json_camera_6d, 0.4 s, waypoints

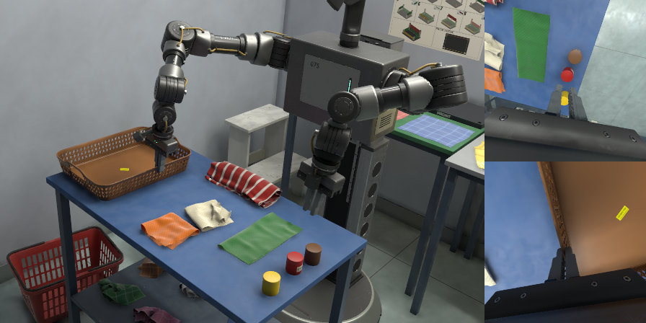R -275 19 1818, -15 84 53, -70 -47 54, 4. L 178 121 1417, -20 85 49, 71 47 -53, 14. Base. Camera 947, 7 -88 -47
{"right": {"position": [-0.275, 0.019, 1.818], "rotation": [-0.695, 0.289, -0.658, -0.703, -0.465, 0.538], "gripper": 0.004}, "left": {"position": [0.178, 0.121, 1.417], "rotation": [0.679, -0.238, 0.695, 0.706, 0.470, -0.529], "gripper": 0.014}, "base": [0.000, 0.000, 0.000]}

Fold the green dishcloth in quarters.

{"right": {"position": [-0.272, 0.019, 1.819], "rotation": [-0.688, 0.288, -0.666, -0.710, -0.455, 0.537], "gripper": 0.004}, "left": {"position": [0.178, 0.121, 1.416], "rotation": [0.679, -0.238, 0.695, 0.706, 0.470, -0.529], "gripper": 0.015}, "base": [0.000, 0.000, 0.000]}
